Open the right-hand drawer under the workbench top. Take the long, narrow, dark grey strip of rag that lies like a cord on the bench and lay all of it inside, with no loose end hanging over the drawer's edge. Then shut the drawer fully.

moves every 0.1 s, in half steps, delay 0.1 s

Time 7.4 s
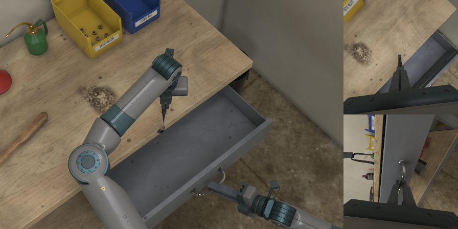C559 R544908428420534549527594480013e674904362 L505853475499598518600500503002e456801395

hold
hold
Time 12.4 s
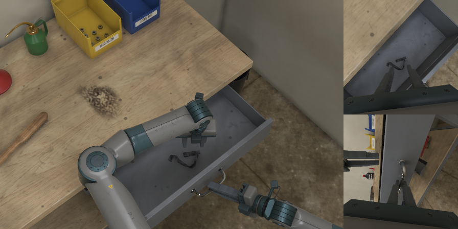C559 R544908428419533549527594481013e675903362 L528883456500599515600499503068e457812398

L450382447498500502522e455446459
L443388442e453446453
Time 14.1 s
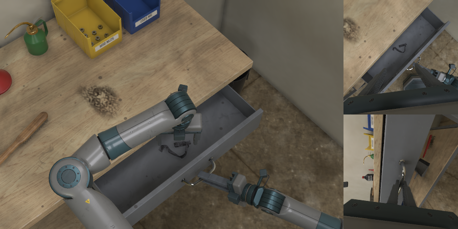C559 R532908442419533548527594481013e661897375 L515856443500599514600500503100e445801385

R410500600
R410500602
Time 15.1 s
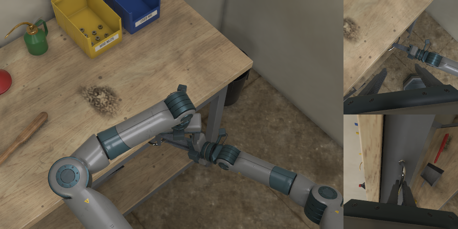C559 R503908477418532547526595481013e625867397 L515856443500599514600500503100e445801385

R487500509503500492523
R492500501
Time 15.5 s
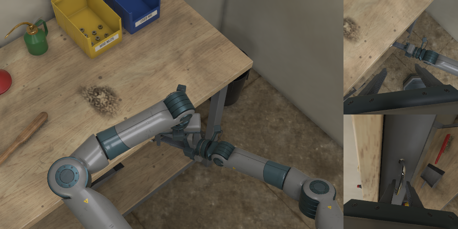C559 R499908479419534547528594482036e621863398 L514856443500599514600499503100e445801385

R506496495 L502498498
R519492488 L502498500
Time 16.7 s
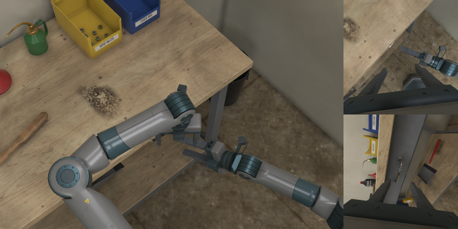C559 R521902464419534548529594482070e650882389 L515856443500599514600499503100e445801385

hold
hold
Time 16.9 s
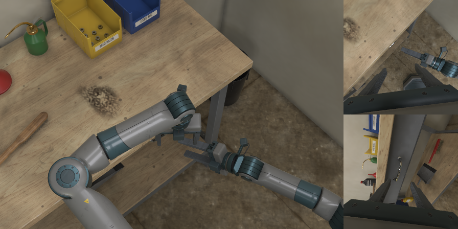C559 R521902463419534548529594482070e650882389 L515856443500599514600499503100e445801385

hold
hold
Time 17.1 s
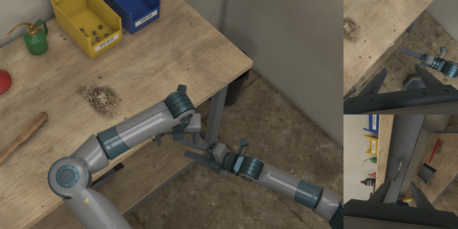C559 R521902463419534548529594482070e650882389 L515856443500599514600499503100e445801385

hold
hold
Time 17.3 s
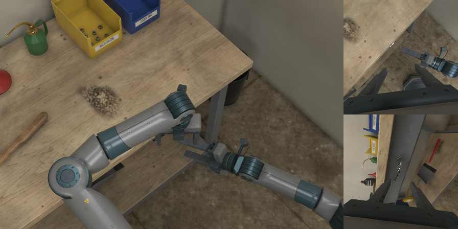C559 R521902463419534548529594483070e650882389 L515856443500599514600499503100e445801385

hold
hold
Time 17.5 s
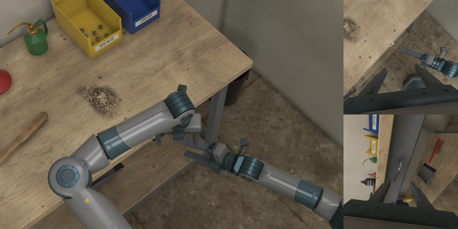C559 R521902463419534548529594483070e650882389 L515856443500599514600499503100e445801385

hold
hold
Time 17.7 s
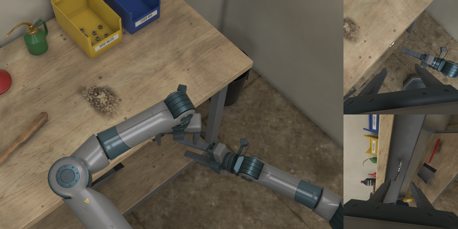C559 R521902463419534548529594483070e650882389 L515856443500599514600499503100e445801385

done
